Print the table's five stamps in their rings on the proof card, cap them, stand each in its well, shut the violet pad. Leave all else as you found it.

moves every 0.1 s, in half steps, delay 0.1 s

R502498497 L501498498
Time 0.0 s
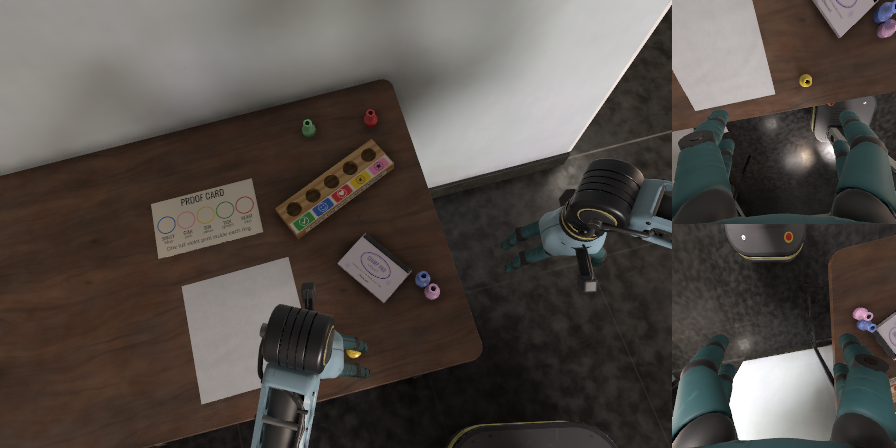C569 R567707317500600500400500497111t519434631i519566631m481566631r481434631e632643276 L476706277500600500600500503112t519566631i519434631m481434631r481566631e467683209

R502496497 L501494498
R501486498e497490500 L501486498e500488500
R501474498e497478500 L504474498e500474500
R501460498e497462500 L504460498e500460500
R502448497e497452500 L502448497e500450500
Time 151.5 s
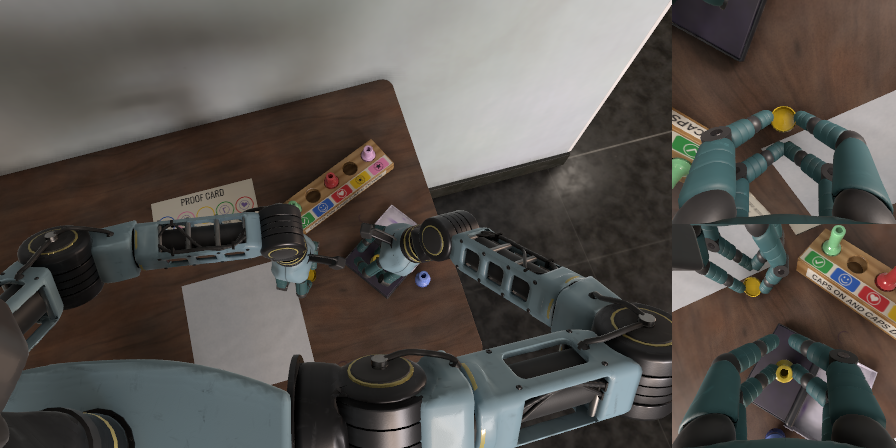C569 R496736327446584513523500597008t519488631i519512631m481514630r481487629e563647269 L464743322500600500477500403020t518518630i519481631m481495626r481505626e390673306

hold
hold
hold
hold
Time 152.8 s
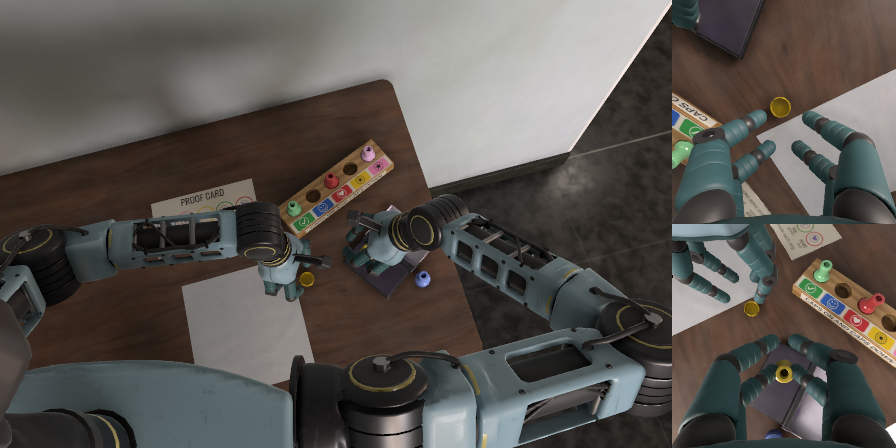C569 R490727330447584513523500597008t519488631i519512631m481513629r481487629e563646269 L460735319512599497477500403037t518527630i519474631m481481629r481519629e381673307

R365490563 L409474441482500431500m500495501
R363494562 L411480438482500431500r500503501
R361498558 L414482441482500434500
R359498554 L425484446484500441500
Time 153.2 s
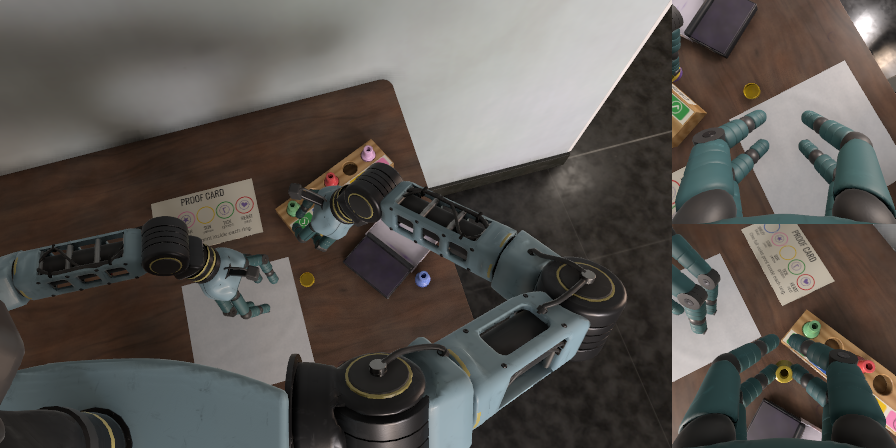C569 R467725341447584512522500597008t519488631i519512631m481513629r481487629e554658284 L446730309549586488477500403035t518526631i519474631m481475631r481525631e349676296

R357498550 L437488458488500449500m500499500
R356498545e389536581 L452492471492500461500
R356500539 L467496480495498474500
R354500531 L483498490496498485500
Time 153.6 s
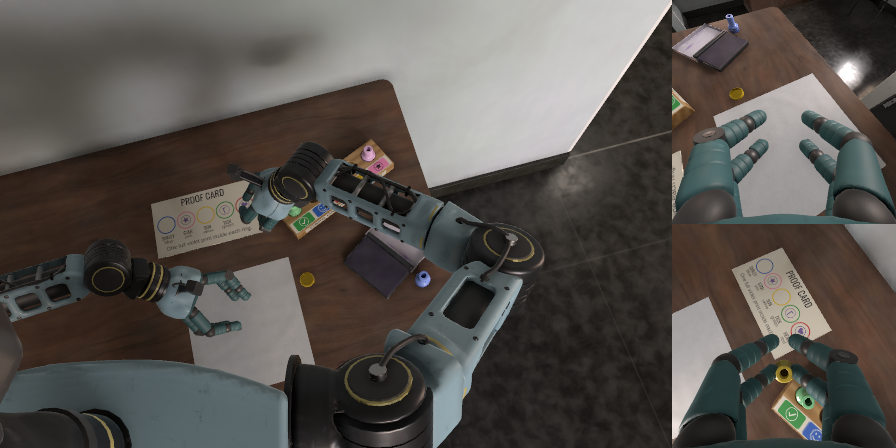C569 R442725350447584512522501597008t519488631i519512631m481513629r481487629e537667299 L436728302571568483477501403035t518526631i519474631m481474631r481526631e331671280

R358504523 L494498495498500493500
R378520516
R407538510 L500500497
R445548504
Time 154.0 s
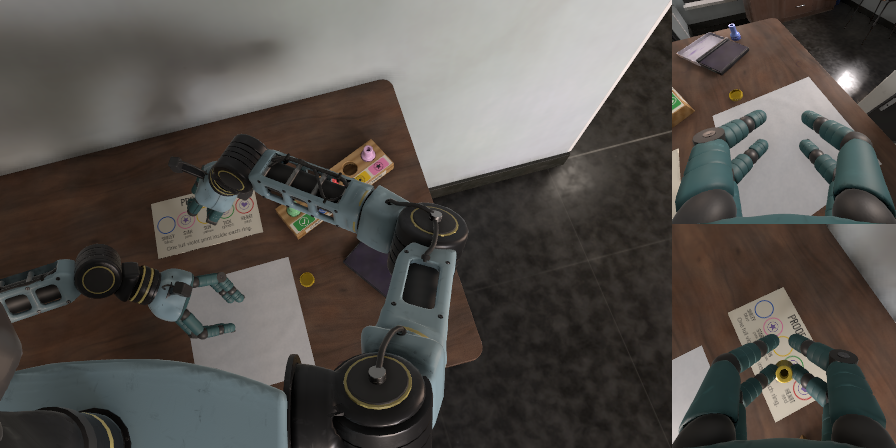C569 R419727355447584512523500597008t519488631i519512631m481513629r481487629e515671309 L434727301575564483477500403035t518526631i519474631m481474631r481526631e328670277

R474544501
R494530498
hold
hold
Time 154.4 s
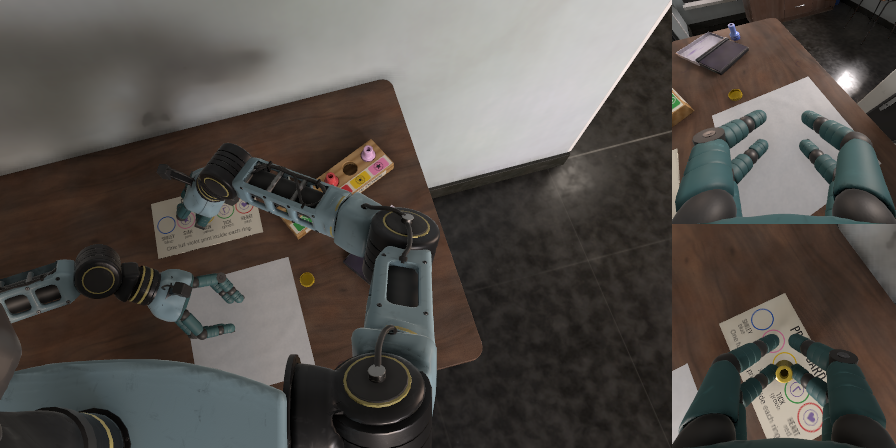C569 R413734355447584512523500597008t519488631i519512631m481513629r481487629e507674309 L434727301575564482477500403035t518526631i519474631m481474631r481526631e328670277

hold
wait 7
R504498498 L504498498
hold
hold
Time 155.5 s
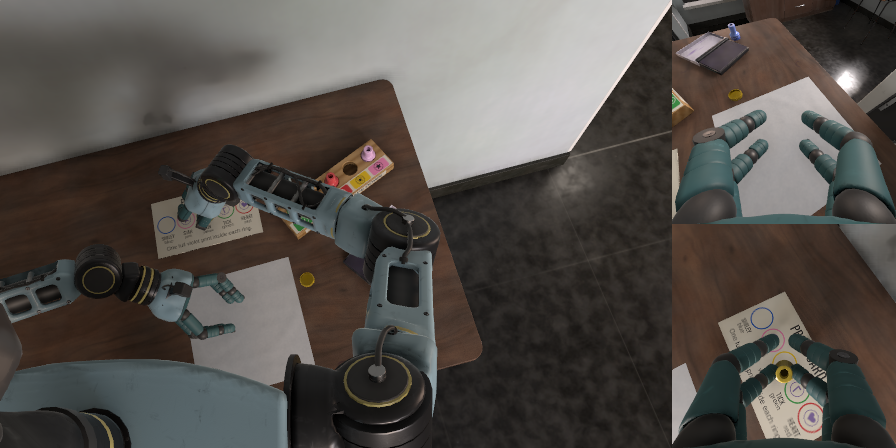C569 R414734355447584513523500597008t519488631i519512631m481513629r481487629e507674309 L434727301575564482477500403035t518526631i519474631m481474631r481526631e328670277

hold
L501500498
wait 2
R493504500
R486508502503500500500
R486512499
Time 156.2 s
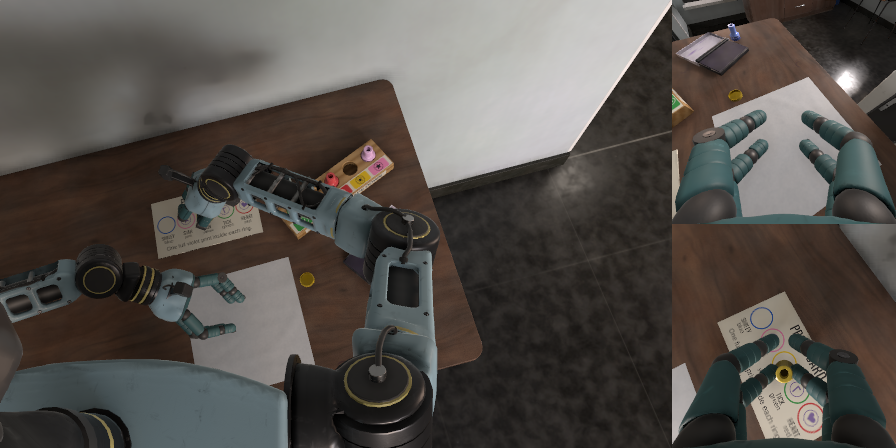C569 R413734355447584513523500597008t519488631i519512631m481513629r481487629e507674308 L435727301575564482477500403035t518526631i519474631m481474631r481526631e329670278

R493514500
R498514499
R501514498e494498501
R501514498
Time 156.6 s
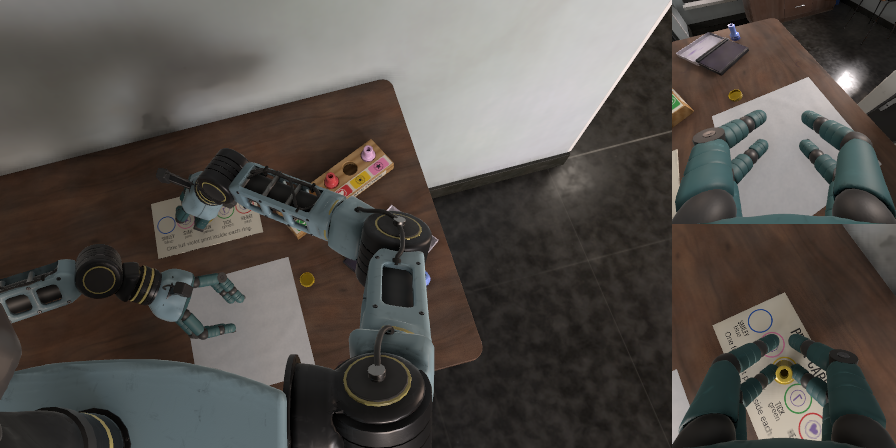C569 R411737355447584513523499597008t519488631i519512631m481513629r481487629e504675308 L435727301575564482477500403035t518526631i519474631m481474631r481526631e329670278

R501512498
R501512498
R501510498
hold
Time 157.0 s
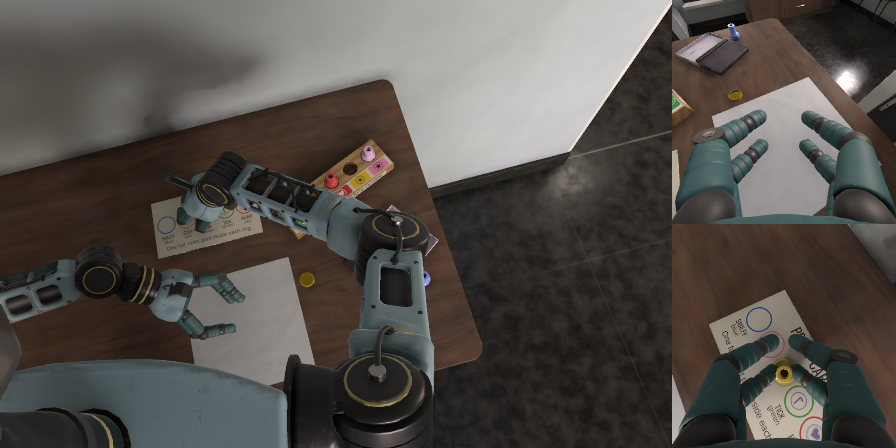C569 R411739356447584514523499597008t519488631i519512631m481513629r481487629e504675308 L435727301575564482477500403035t518526631i519474631m481474631r481526631e329670278

hold
hold
R502500497
R502492497
R501484498
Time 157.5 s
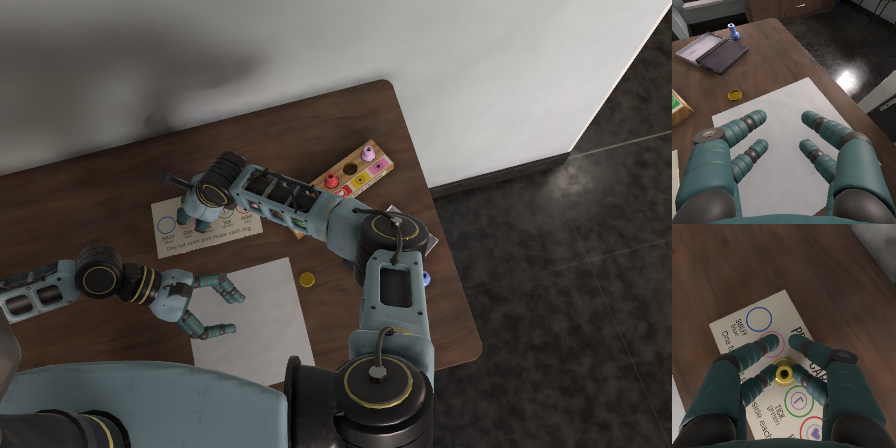C569 R411739355447584514523499597008t519488631i519512631m481514629r481487629e503675308 L435727301575564482477500403035t518526631i519474631m481474631r481526631e329670278

R505474496
R520466483
R541466468
R571476449
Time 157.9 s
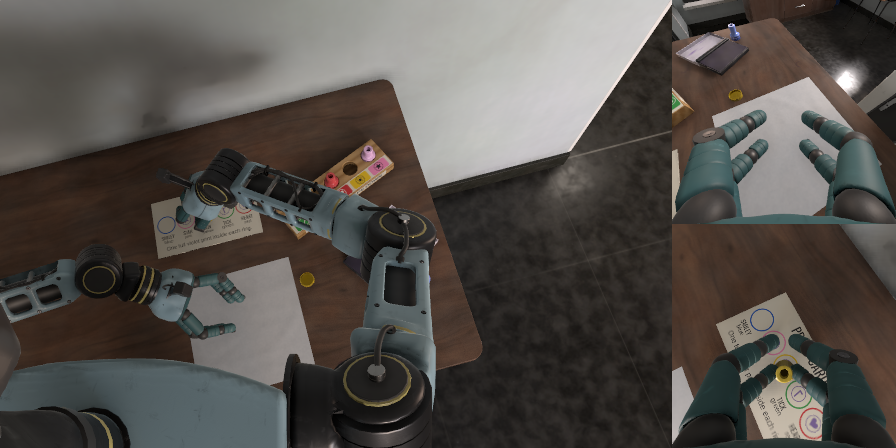C569 R413735354447584514523498597008t519488631i519512631m481513629r481487629e506674309 L434727301575564482477500403035t518526631i519474631m481474631r481526631e329670278

R595488431
R610496417e620492453
R615502414e620484443 Le500496507
R615504414e615476437
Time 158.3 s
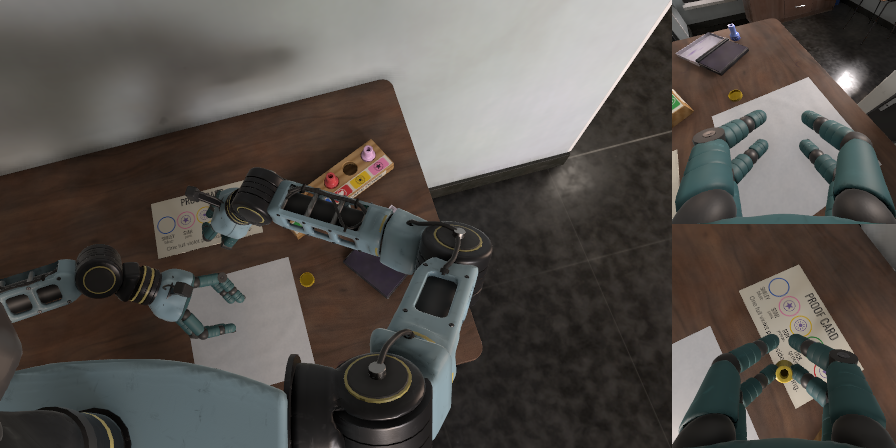C569 R429732343447583514523498597008t519488631i519512631m481513629r481487629e523674303 L435727301575564482477500403035t518526631i519474631m481474631r481526631e329670277

R611506416
R599506425
R585506437
R562508451
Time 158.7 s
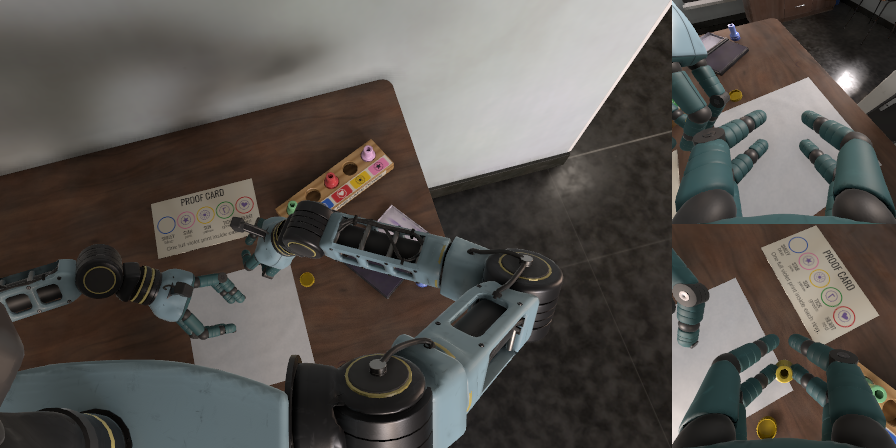C569 R447733330447583514523498597008t519488631i519512631m481513629r481487629e542669292 L435727301575564482477500403035t518526631i519474631m481474631r481526631e328670278

R541510468
R520506483
R509504492
hold
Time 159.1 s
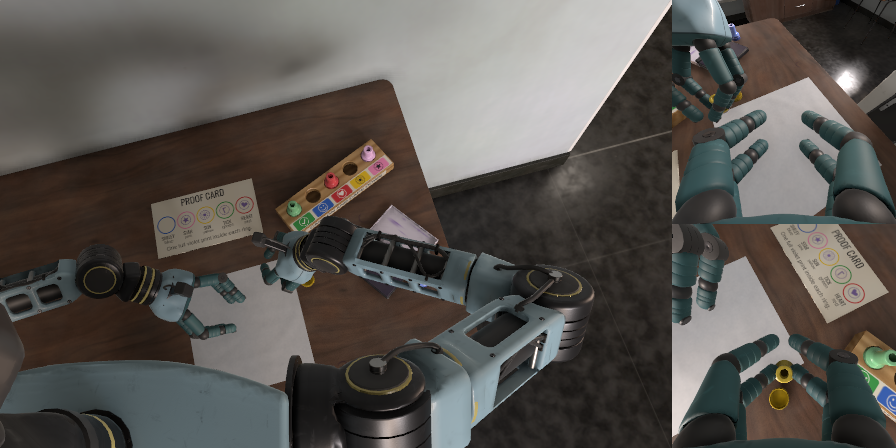C569 R454734324447584514523498597008t519488631i519512631m481513629r481487629e549666285 L435727301574564482477500403035t518526631i519474631m481474631r481526631e328670278

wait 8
R498500499
hold
hold
hold
R523500490502500501500
R544500481500500503500
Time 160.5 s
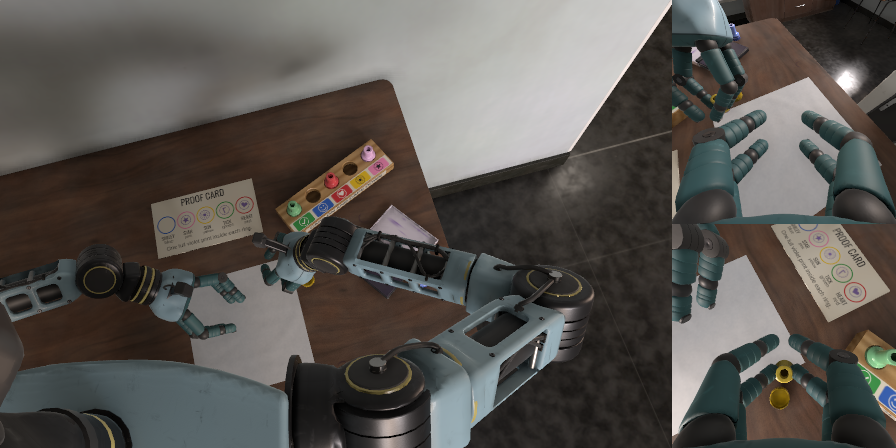C569 R454735324447584514523499597008t519488631i519512631m481513629r481487629e549666285 L435727301574564482477500403035t518526631i519474631m481474631r481526631e328670278

R551504476
R541508478499500504500
R525512486
R512510494
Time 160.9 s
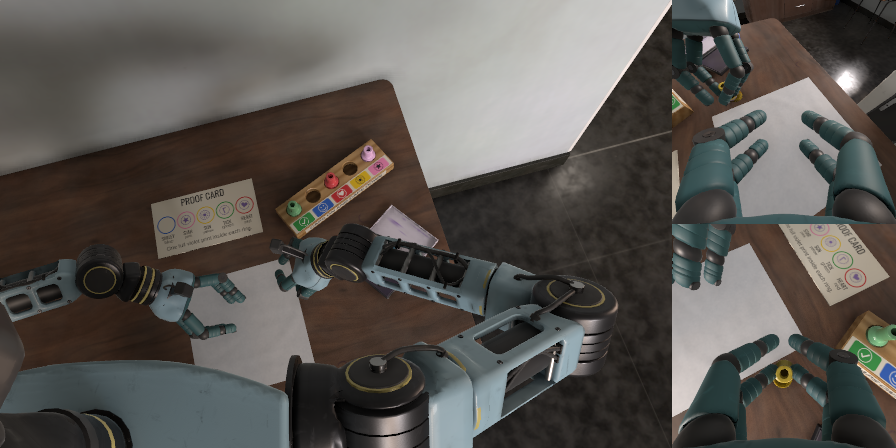C569 R461735321445583514523499597008t519488631i519512631m481513629r481487629e554662280 L435727301574564482477500403035t518526631i519474631m481474631r481526631e328670278

R503508500
R498508499
R498510499
R500510497
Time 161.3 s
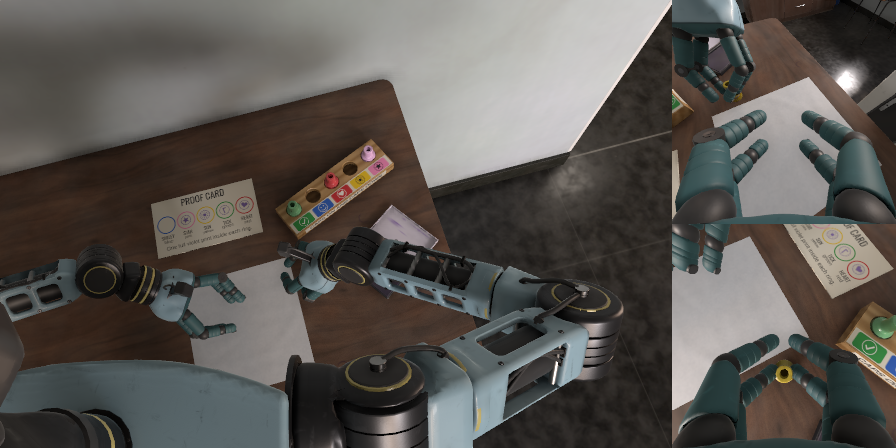C569 R463737321445582514523499597008t519488631i519512631m481513629r481487629e555662279 L435727301574564482477500403035t518526631i519474631m481474631r481526631e328670278

R501514498
R501516498
R501518498
R501514498
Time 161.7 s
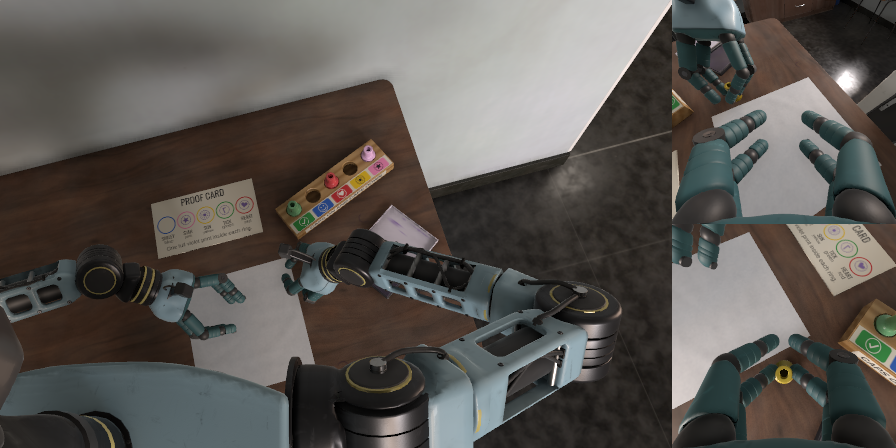C569 R463739321445582514523499597008t519488631i519512631m481513629r481487629e554662280 L435727301574564482477500403035t518526631i519474631m481474631r481526631e328670278

R501514498
hold
R501512498
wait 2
R501504498
R498494499
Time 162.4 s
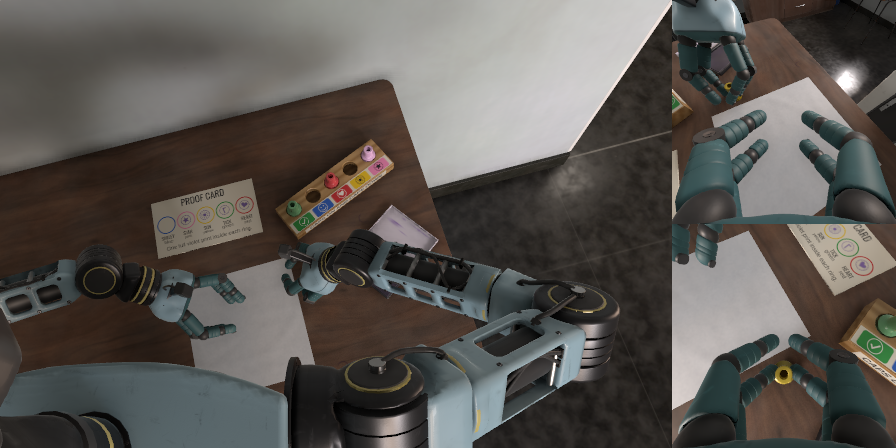C569 R463739321445582514523499597008t519488631i519512631m481513629r481487629e554662280 L435727301575564482477500403035t518526631i519474631m481474631r481526631e329670278

R498486499
R498474499
R500450503
R505430514
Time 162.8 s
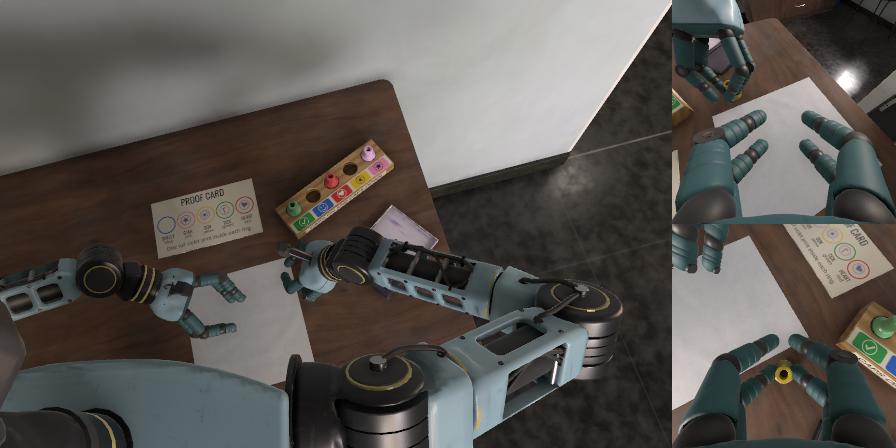C569 R463736321445582514523499597008t519488631i519512631m481513629r481486629e555662279 L435727301574564482477500403035t518526631i519474631m481474631r481526631e328670278

R518422546
R533426580
R545448609e497474530
R551472626e486488539
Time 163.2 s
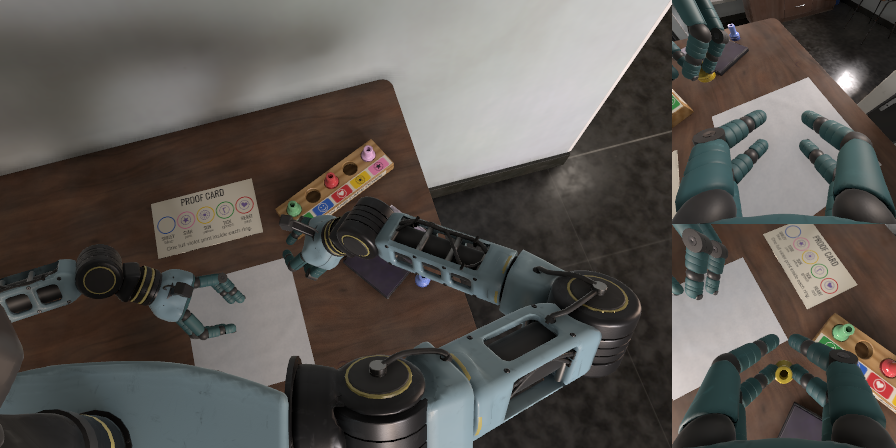C569 R467724330445582514523499597008t519488631i519512631m481513629r481486629e557656280 L435727301575564482477500403035t518526631i519474631m481474631r481526631e328670278

R552490634e475502546
R553496635e467510550
R553500635
R553502632503500500500
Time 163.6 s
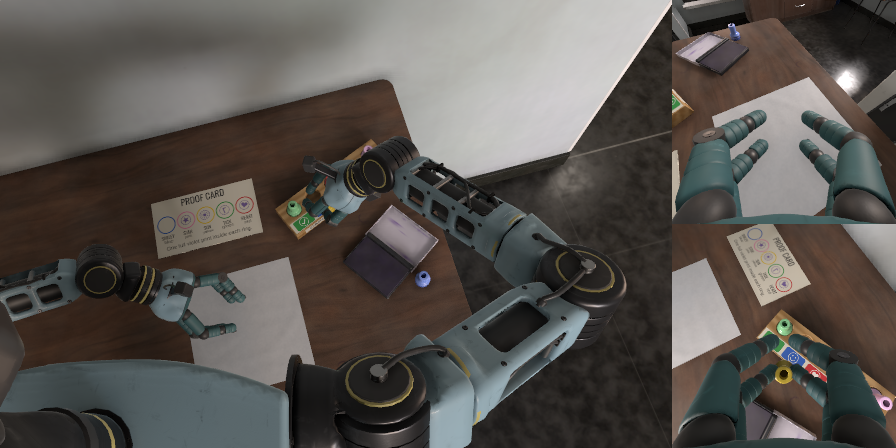C569 R477722356444582513522500597008t519488631i519512631m481513629r481486629e552656290 L435727301574564482477500403035t518526631i519474631m481474631r481526631e328670278

R548516616
R539528594
R526534559
R513534530
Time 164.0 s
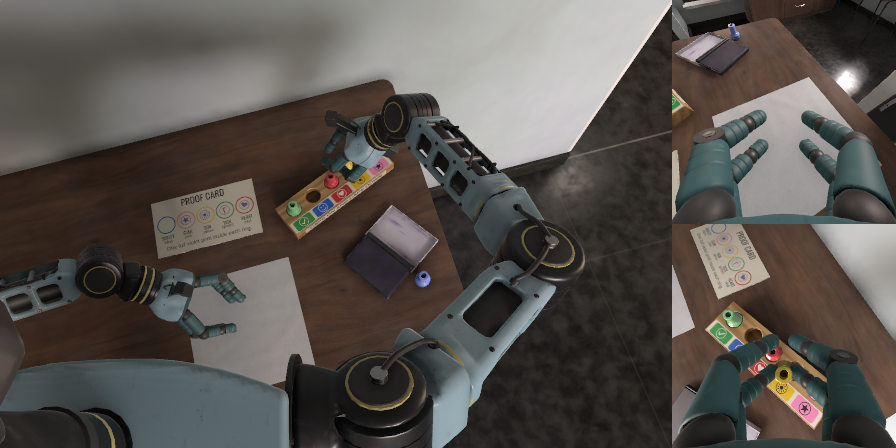C569 R483725373444582513522500598008t519488631i519512631m481513629r481486629e545659297 L435727301574564482477500403035t518526631i519474631m481474631r481526631e328670278

R506526509
hold
hold
hold
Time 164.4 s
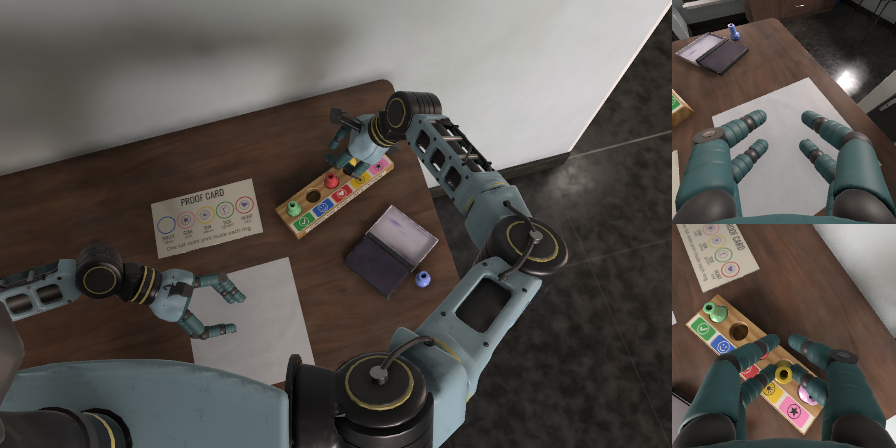C569 R485729376444582513522499597008t519488631i519512631m481513629r481486629e541661299 L435727301574564482477500403035t518526631i519474631m481474631r481526631e328670278

hold
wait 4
R497502498499500494500
R497504498497500490500
R497510498497500490500
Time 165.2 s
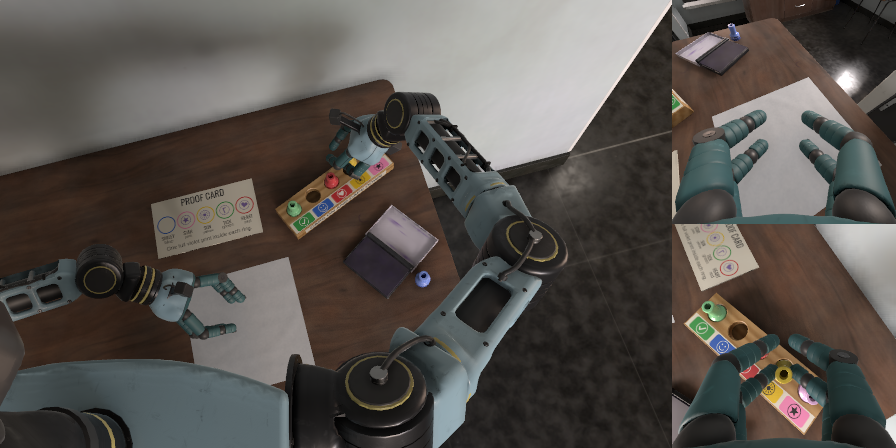C569 R485729375446583513522499597008t519488631i519512631m481513629r481486629e541661299 L435727301574564482477500403035t518526631i519474631m481474631r481526631e328670278

R497514498
R497516498500500497500
R498516499
R501516498
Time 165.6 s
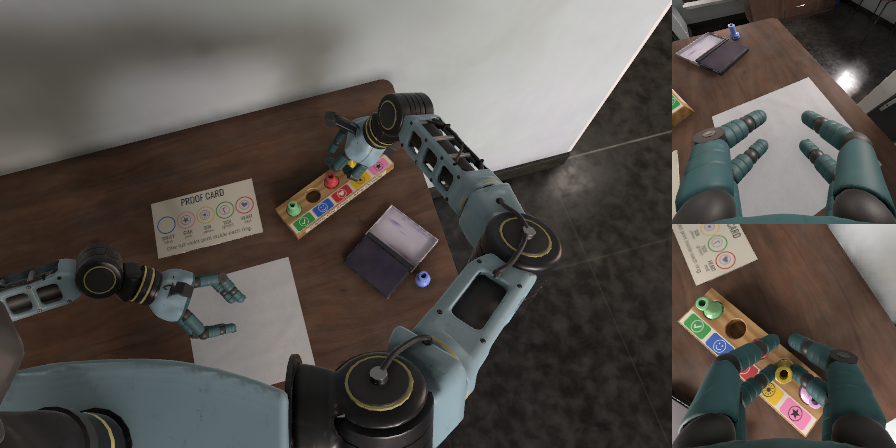C569 R484732375449585512522499597008t519488631i519512631m481513629r481486629e540662300 L435727301574564482477500403035t518526631i519474631m481474631r481526631e328670278

R501516498
R500516497
R500514497
R500510497
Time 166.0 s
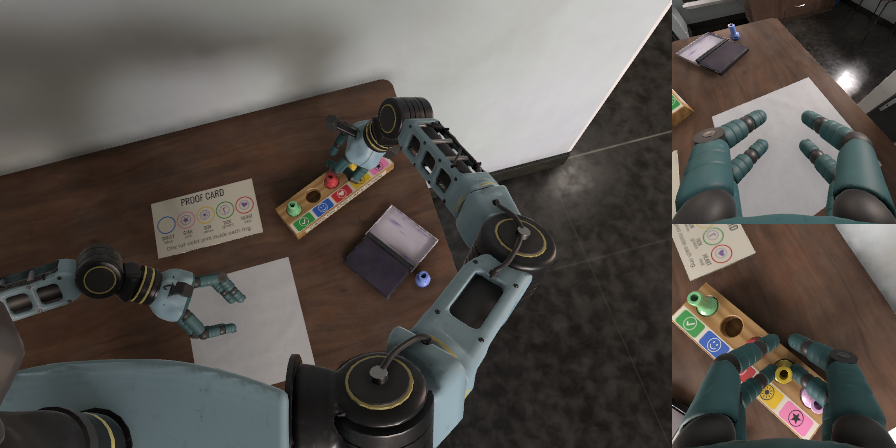C569 R484735375449585512522499597008t519488631i519512631m481513629r481486629e539663301 L435727301574564482477500403035t518526631i519474631m481474631r481526631e328670278

hold
hold
hold
R498498499m500491497r500509497
R500496497m500499500r500499500
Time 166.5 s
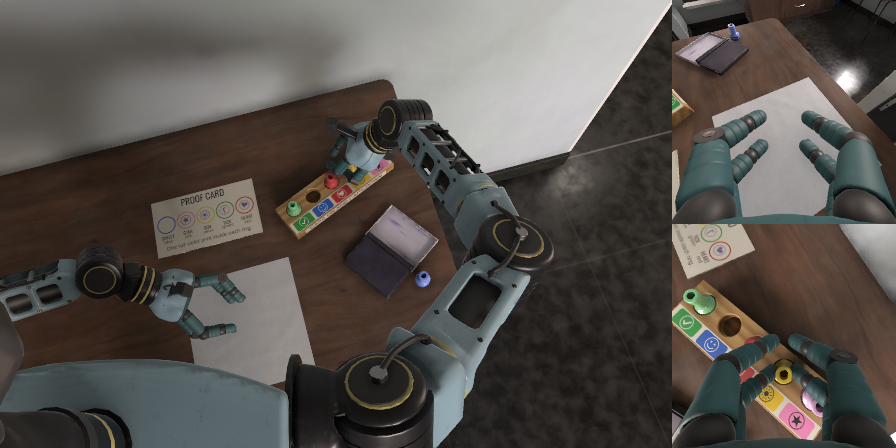C569 R484736375449585513522499597008t519488631i519512631m481513629r481486629e538663301 L435727301574564482477500403035t518526631i519474631m481474631r481526631e328670278

R501492498t500498500i500502500m500502500r500498500
R505488496t500495500i500505500m500504500r500496500
R511478496t500495500i500506500m500504500r500496500
R516468492t500496500i500504500
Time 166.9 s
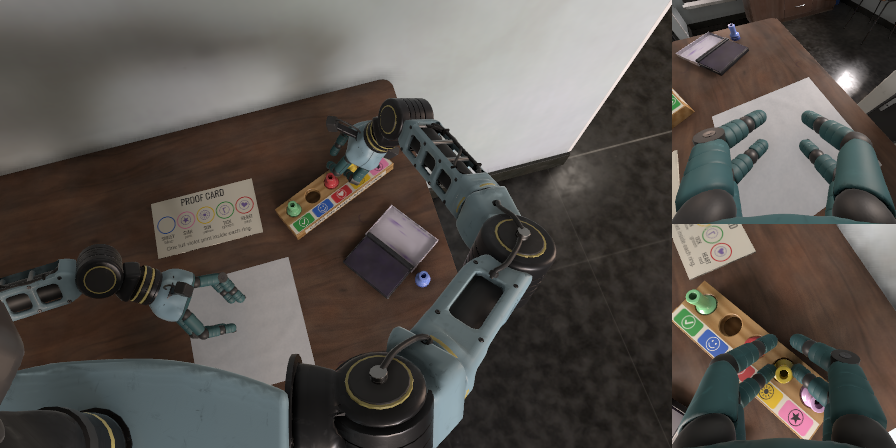C569 R485734375449585513522499597014t519485631i519515631m481516630r481483630e539663301 L435727301575564482477500403035t518526631i519474631m481474631r481526631e328670278

R530460477t500496500i500504500r500499501
R543460460500500503500t500498500i500502500m500500501e552470464
R565474431m500501501r500500501
R579488409499500504500
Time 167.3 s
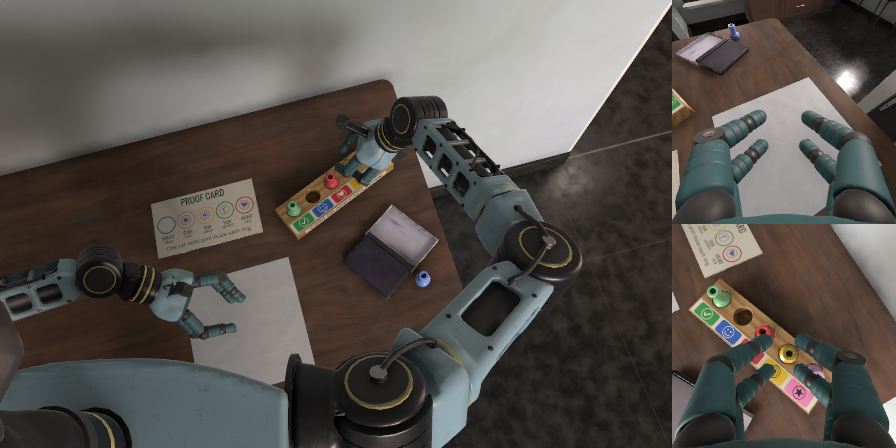C569 R490728371449585513523499597022t519481631i519519631m481518630r481481630e544660297 L435727301575564482477500403035t518526631i519474631m481474631r481526631e328670278

R586498389499500504500
R583500380499500504500
R575502374499498504500
R570502370499498504500r500499500
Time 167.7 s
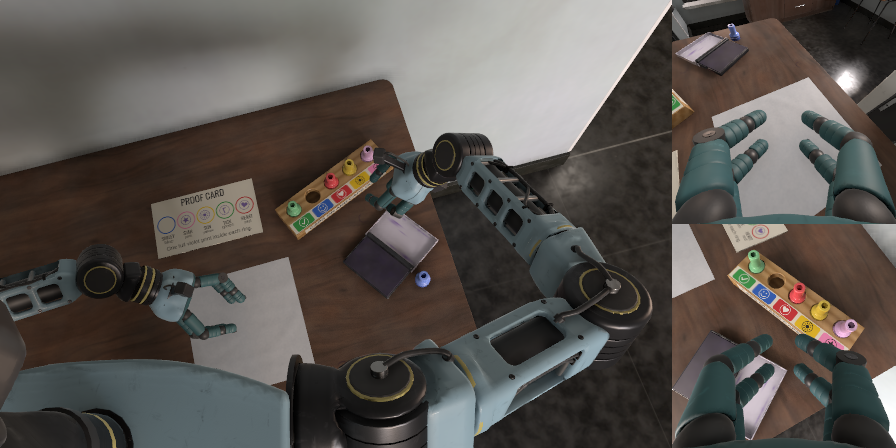C569 R505728353447584514523499597022t519481631i519519631m481519631r481481631e558653281 L435727301574564482477500403035t518526631i519474631m481474631r481526631e328670278

R563502370499498504500
R559502372
R551502383498500503500
R541502398
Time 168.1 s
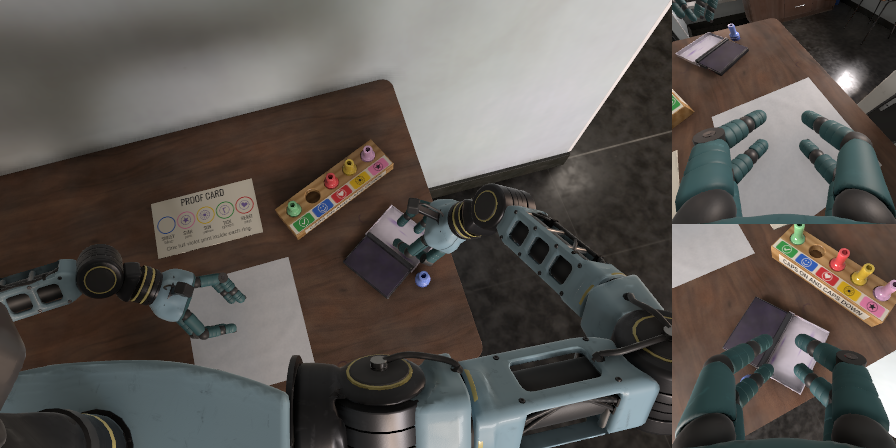C569 R516728331445583514523499597022t519481631i519519631m481519631r481480631e565641265 L435727301574564482477500403035t518526631i519474631m481474631r481526631e328670278

R531506423
R521506448
R512506471
hold
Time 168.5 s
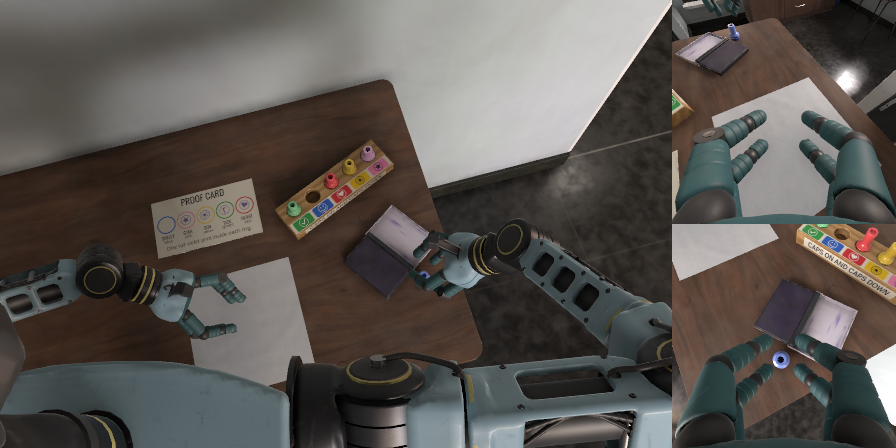C569 R521729319445582513523500597022t519481631i519519631m481519631r481480631e566631258 L435727301574564482477500403035t518526631i519474631m481474631r481526631e328670278

R499500494
hold
R498498499502500501500
hold
hold
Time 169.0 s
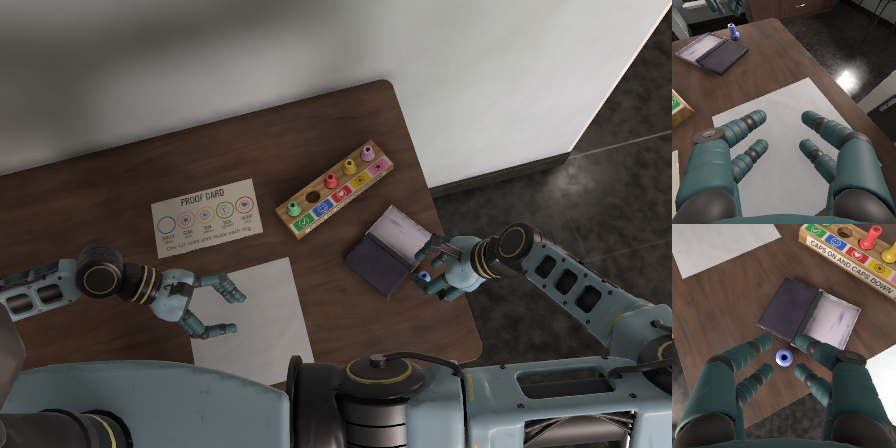C569 R521729318444582513523500597022t519481631i519519631m481519631r481480631e566631258 L435727301574564482477500403035t518526631i519474631m481474631r481526631e328670278

hold
R490520500t500497500i500503500m500503500r500498500
R483538502
R478544503
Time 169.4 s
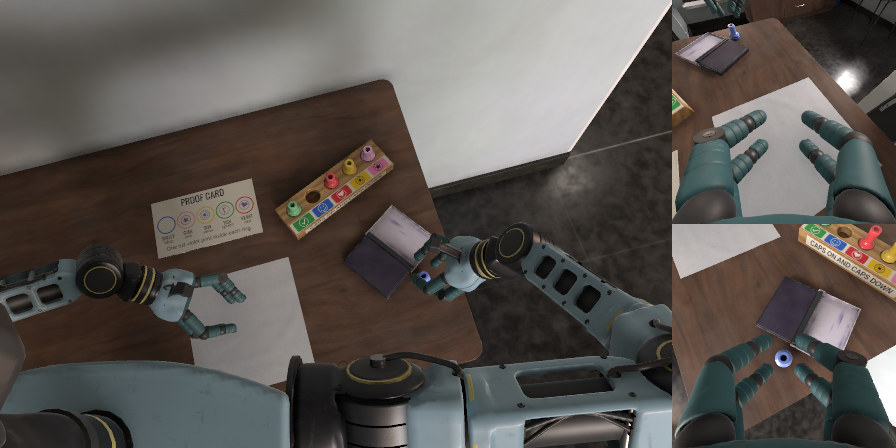C569 R521731318444582513523500597025t519479631i519521631m481520631r481479631e566631258 L435727301574564482477500403035t518526631i519474631m481474631r481526631e328670278

R480536503
R486522502
R492512501
hold
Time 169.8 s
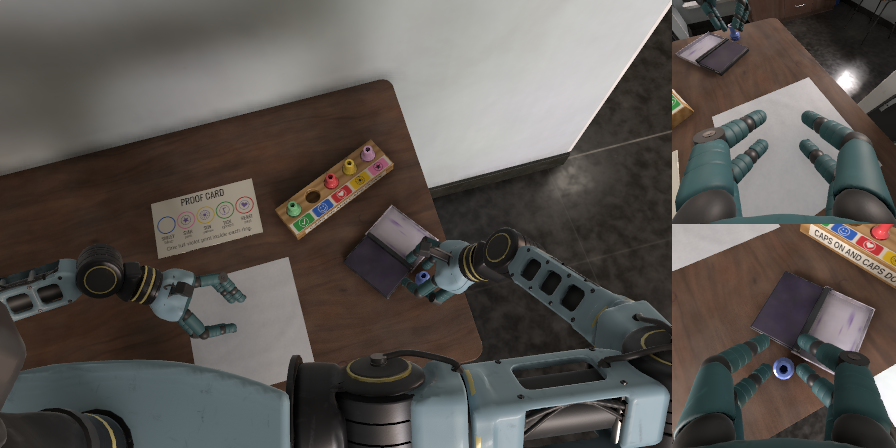C569 R518737319444582513523500597028t519478631i519522631m481522631r481478631e566637261 L435727301574564482477500403035t518526631i519474631m481474631r481526631e328670278

hold
hold
Rt500509500i500492500m500492500r500508500
Rt500510500i500490500m500482494r500518494
Rm500482493r500518493
